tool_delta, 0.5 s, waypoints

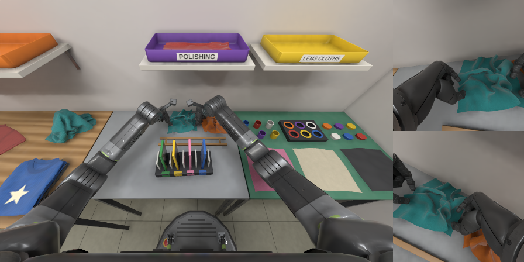R -3 539 507, -31 95 -7, -6 6 100, 16, tips 15 25 125, 15 69 125, 6 43 74, -10 40 66, -22 39 60. L -149 531 501, 32 94 12, 38 0 -93, 15, tips 15 -26 124, 15 -67 125, 7 -44 74, -10 -40 66, -21 -40 59. Base. Head 0 47. Camera 566, 0 78 63, 100 0 0

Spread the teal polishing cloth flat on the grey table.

R496501511500500500499t500500500i500500500m500500500r500500499l501500499 L495500512500500500499t500500500i500500500m500500500r500500500l500500500 B500500500
